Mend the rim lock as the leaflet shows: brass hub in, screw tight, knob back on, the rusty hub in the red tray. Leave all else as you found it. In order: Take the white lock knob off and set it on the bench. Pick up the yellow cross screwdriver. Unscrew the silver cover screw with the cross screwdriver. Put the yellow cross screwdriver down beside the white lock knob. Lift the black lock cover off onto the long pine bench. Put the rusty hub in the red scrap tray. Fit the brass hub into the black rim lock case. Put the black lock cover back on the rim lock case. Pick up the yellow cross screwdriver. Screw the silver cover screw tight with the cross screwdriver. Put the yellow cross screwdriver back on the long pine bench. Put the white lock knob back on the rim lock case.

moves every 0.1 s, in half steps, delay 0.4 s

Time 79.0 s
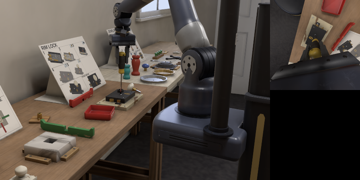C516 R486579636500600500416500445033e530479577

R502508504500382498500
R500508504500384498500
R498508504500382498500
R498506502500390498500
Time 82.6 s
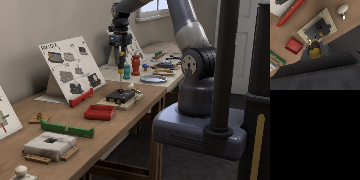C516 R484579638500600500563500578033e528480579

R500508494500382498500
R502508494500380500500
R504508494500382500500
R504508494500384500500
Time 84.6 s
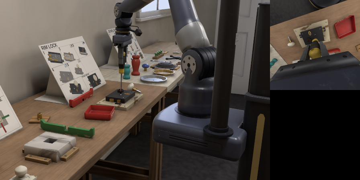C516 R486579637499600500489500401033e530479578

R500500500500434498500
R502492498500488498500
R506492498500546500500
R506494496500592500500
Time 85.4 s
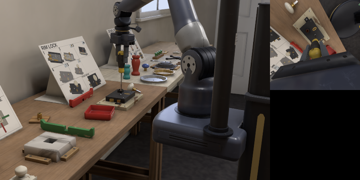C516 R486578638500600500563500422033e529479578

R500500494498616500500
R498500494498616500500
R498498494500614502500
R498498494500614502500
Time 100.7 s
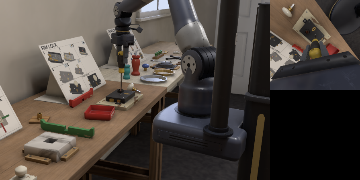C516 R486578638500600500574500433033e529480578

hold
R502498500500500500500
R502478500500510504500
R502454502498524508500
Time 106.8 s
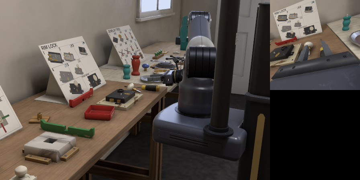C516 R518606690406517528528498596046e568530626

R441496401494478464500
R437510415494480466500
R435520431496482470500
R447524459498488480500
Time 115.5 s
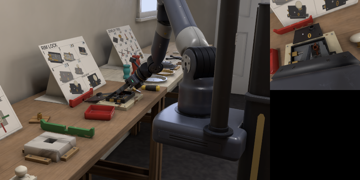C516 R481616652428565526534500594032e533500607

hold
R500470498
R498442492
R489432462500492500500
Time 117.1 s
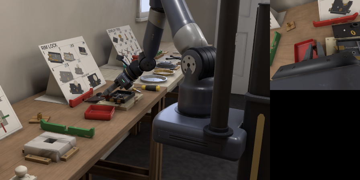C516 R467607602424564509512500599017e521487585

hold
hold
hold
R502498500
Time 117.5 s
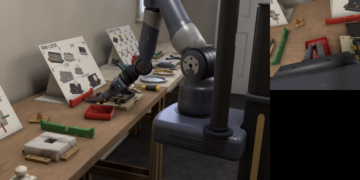C516 R464608593424564507509500600017e517487581

R502502500
R498522500
R496542500498500500500
R496550500
R498544500
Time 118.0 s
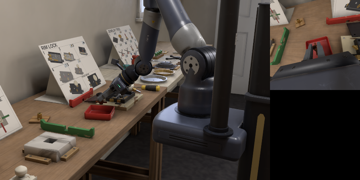C516 R464608592423564507509500600017e516487581

R498524498
R500508498
hold
hold
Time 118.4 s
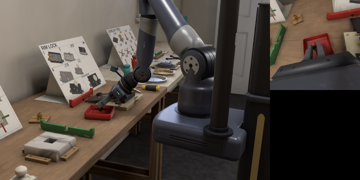C516 R463618592424564506509501600017e509496587

hold
R502502500
R502506500
R500506500
R500506500
R502506500
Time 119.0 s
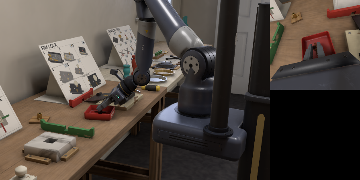C516 R463619592424564506509501600017e508497588

R502506500
R502498500
hold
hold
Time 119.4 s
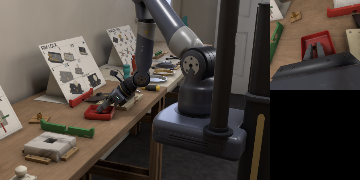C516 R463620592424564506509501600017e507498589

R500500500
hold
hold
R502500500500500500515
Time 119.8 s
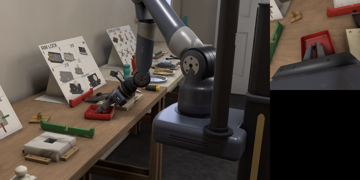C516 R463621592424564506509501600017e507499589

hold
hold
hold
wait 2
R506466498
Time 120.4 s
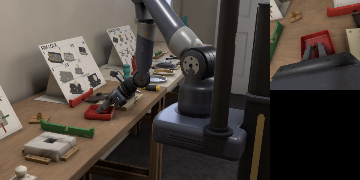C516 R463621592424564506509501600031e507499589

R508432498504496500500
R502422490518474504500
R488430482534446510500
R474448476542430513500
R466462470544424513500
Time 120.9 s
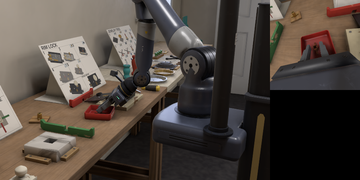C516 R463618592424564506509501600032e509496587

R464474468544422513500
R462478467546420513500
R462484467546422513500
R462486469548422515500
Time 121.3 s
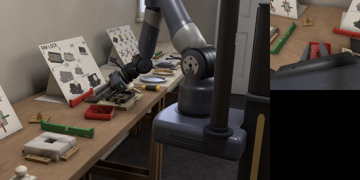C516 R460603588420559490470475592032e519486581

R464490470546422515500
R466494470546422513500
R466496470546422513500
R466496474546422513500
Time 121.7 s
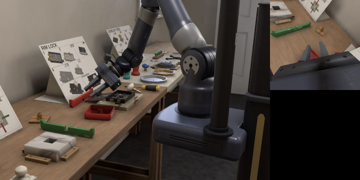C516 R451599581428560465431444547032e516486579

R466498476546422511500
R466500476546424511500
R468500478544424509500
R466502482544424507500
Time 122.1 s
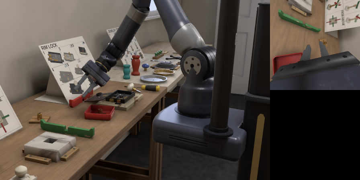C516 R444598575444567451428432489032e512487576

R466504482544424507500
R466504484544424505500
R464504486544426503500
R464504488544428501500
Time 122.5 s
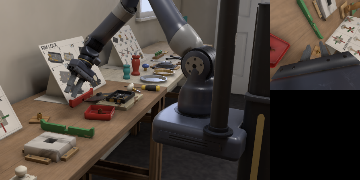C516 R437598570468581450458441431032e505489570

R464504488544428499500
R464506490546428497500
R462506493546430495500
R462506495544432493500
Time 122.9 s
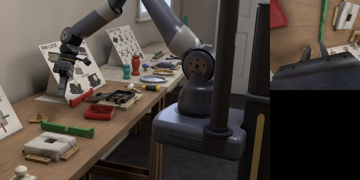C516 R429599567489594467509468406032e497492563

R462508497544434489500
R462510497548436487500
R462510499548438485500
R464512502548440483500
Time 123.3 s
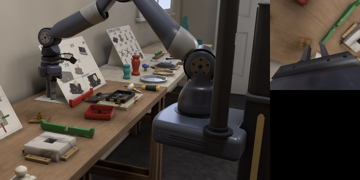C516 R419601565502600502563501423032e488499550

R468516508550442479500
R472520514550448477500
R482526520540460479500
R492526524526476486500
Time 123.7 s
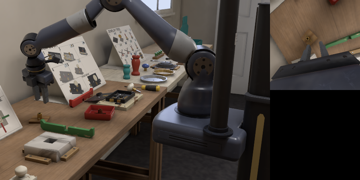C516 R410603565503593537593512464032e481507540

R498516518514488492500
hold
hold
hold
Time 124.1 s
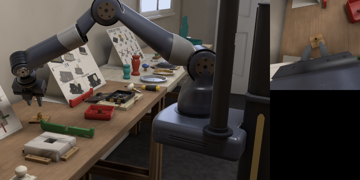C516 R405608568499577564600502500032e475517535

hold
hold
R504498502
R506498504
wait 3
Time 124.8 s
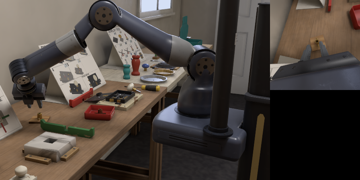C516 R404610570498574567600499503032e475518534

R502514512
R504532524500502502500
R506542532
R506542532
R506534526498502500500
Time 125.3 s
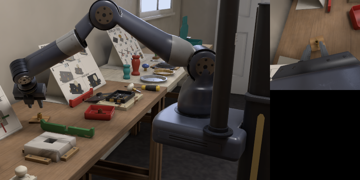C516 R405610570498574567600499503032e475518535

R504522518
R502510508
hold
hold
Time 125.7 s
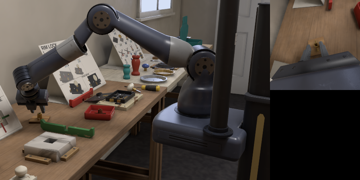C516 R406619577499574567600500502032e473523539

hold
hold
R504498500500500502469
hold
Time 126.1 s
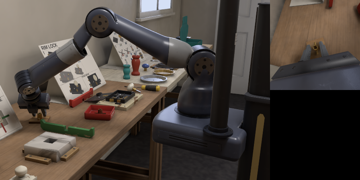C516 R406621578499575566600500502032e472524539

hold
hold
R502498502
hold
hold
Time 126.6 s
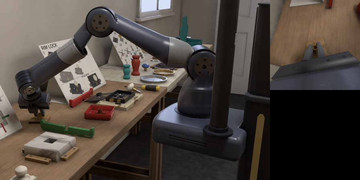C516 R406621578499575567600501502017e472524539

hold
R508474506492512508500
R516452512484526518500
R530450524474546526500
R544464535466562532500
R555474543464570534500
R561478545464574532500
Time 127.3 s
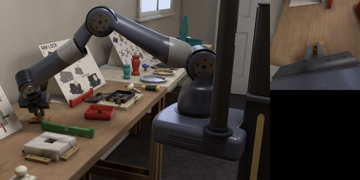C516 R407618579499577564600505495017e474519541

R561484543466576528500
R561486543466580528500
R563488543468580526500
R561488541470582524500
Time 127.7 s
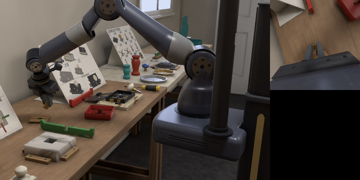C516 R415611585504589546587520455017e480509550

R559490539470582520500
R559490539470584520500
R555490539470584518500
R553490541470586518500
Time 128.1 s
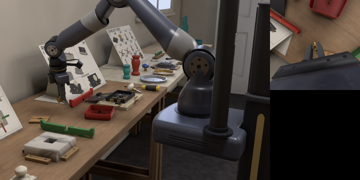C516 R429609596502598518534516407017e492498564

R551492539472584516500
R549492541472586514500
R547492541470588514500
R545492543470586514500
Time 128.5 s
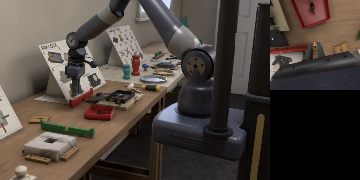C516 R441607604492600497470495405017e502493574

R545492545470586512500
R543492545470586512500
R543494549468588512500
R543496551468588512500
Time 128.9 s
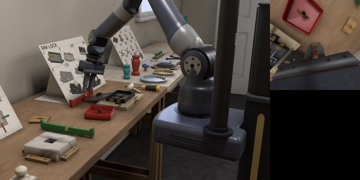C516 R450605612477596487425474439017e510491580

R543496553468586514500
R543496555468586514500
R543498557466586514500
R545502557464586514500
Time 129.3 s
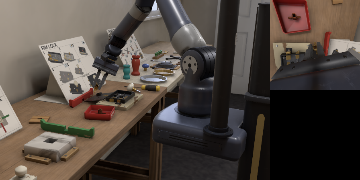C516 R460604623457589487410458514017e521489588

R545506557464586516500
R545508557464584516500
R545514555462586519500
R541522549462580519500
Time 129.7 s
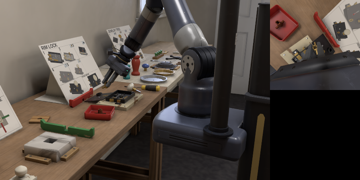C516 R467604634444583497438461568017e527489591

R528532534470560514500
R516534518480540508500
R506520506490520502500
R502506502
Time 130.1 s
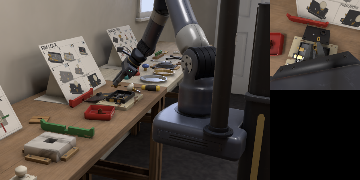C516 R478607648436576515506485599017e533492598

R500500500500500500500
hold
hold
R502498496500498500500
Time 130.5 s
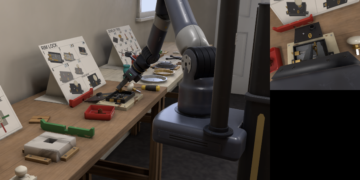C516 R481612652437575522532499595017e533494601

R502498496500496500500
R502500496
R502504498
R502508498
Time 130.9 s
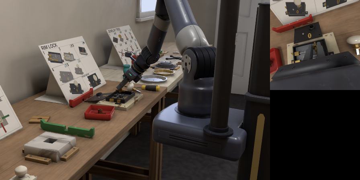C516 R481612652437575521532500595017e533495601

R500508500
R500506500
R500506500
R502506498
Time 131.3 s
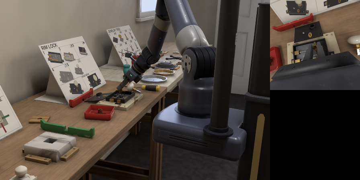C516 R481613651437575520530500595017e533495602

R502506498
R502506498
R500506500
R500508498
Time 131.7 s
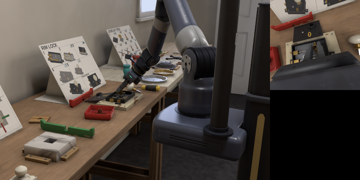C516 R481615652437575520530500595017e532496603

R500506498
R500504498
hold
hold
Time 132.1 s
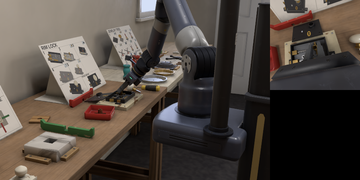C516 R481617652437575521531500595017e532498604

R500498500500500500500
hold
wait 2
R500500498500500500516
hold
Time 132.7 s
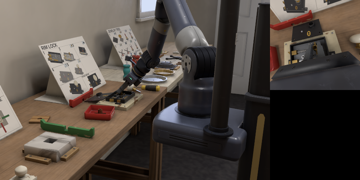C516 R481617652437575521531499595017e532498604

hold
R502498500
hold
hold
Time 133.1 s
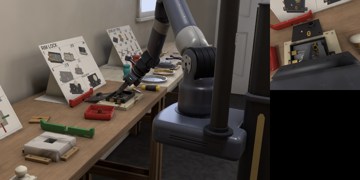C516 R481617652437575521531500595031e532498604

hold
hold
R500498498
R498500496
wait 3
R504468498500496500514
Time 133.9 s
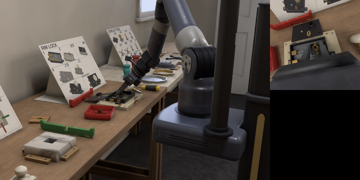C516 R481617652437575521531500595033e532498604

R502438502498492500500
R478434518494480498500
R448454537490466496500
R431478545490462496500
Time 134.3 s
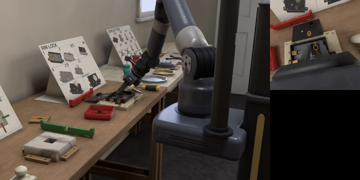C516 R481615651437575520529500596035e532496603

R427500541490464496500
R438518525494474496500
R458526507496486498500
R480518498
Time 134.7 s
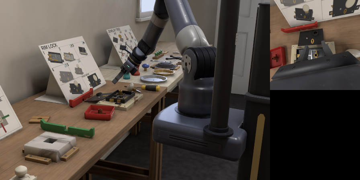C516 R474605657436577505512504599047e533495602

hold
hold
hold
R492516498
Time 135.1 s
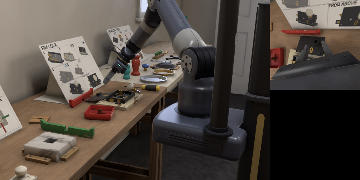C516 R462609661438578490496509599047e525508609

R480538494
R472552492
R472552492
R478542494
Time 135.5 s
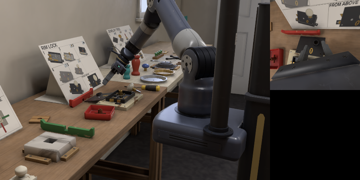C516 R462609661438578491496509600047e525508609

R486528496
R494510498
R498502498500500502500
hold
